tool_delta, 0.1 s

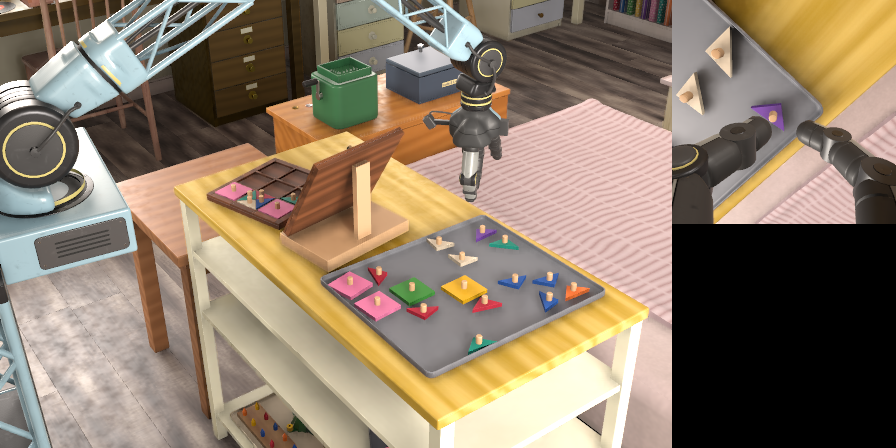R 247 871 1605, 1 100 0, 30 0 95, 21, tips 0 -23 176, 30 126 156, 0 21 178, -30 126 156. Base. Camera 983, -2 51 86, 100 4 0

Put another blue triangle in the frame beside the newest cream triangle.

R467455508500500500499t500500500i500502498m500500500r500502497 B500500500
